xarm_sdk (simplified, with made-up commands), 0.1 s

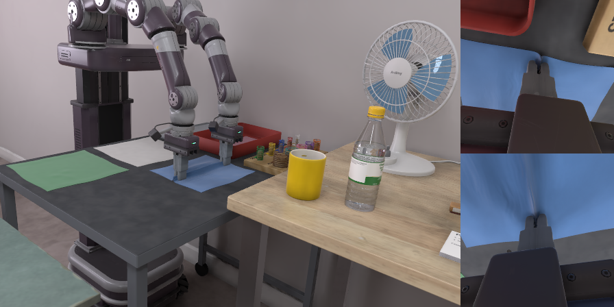R 534 -209 14, 0 0 -100, 100 0 0, 2. L 538 -9 14, 0 0 -100, 100 -2 0, 2. Base. Camera 1293 -967 421, -58 76 -30, 78 62 7
right.set_servo_cartesian([534.4, -209.3, 13.7, -179.7, 0.1, 89.7])
right.set_gripper_position(22)
left.set_servo_cartesian([538.1, -9.1, 13.9, 179.8, 0.0, 88.8])
left.set_gripper_position(22)
base.move(0.0, 0.0, 0.0)

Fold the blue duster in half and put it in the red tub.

right.set_servo_cartesian([534.4, -209.1, 20.3, -179.7, 0.2, 89.7])
right.set_gripper_position(0)
left.set_servo_cartesian([537.3, -9.3, 19.6, 179.9, 0.0, 88.8])
left.set_gripper_position(0)
base.move(0.0, -0.1, 0.0)
